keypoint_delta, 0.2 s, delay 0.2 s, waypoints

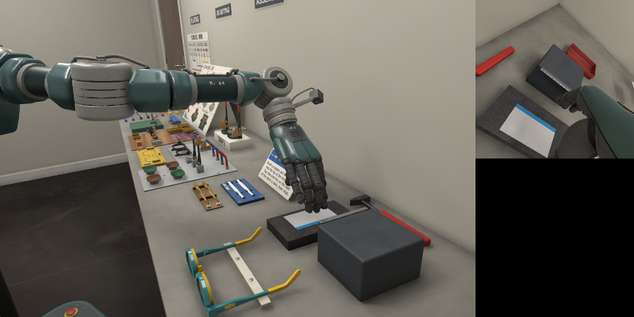R 111 301 590, -1 100 0, 37 1 -93, 96, tips 15 -12 123, 21 106 124, 4 106 125, -13 107 122, -28 104 102. Base. Camera 382, -3 35 94, 100 7 0

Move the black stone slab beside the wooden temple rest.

R523536494501501500503499500 B500500500
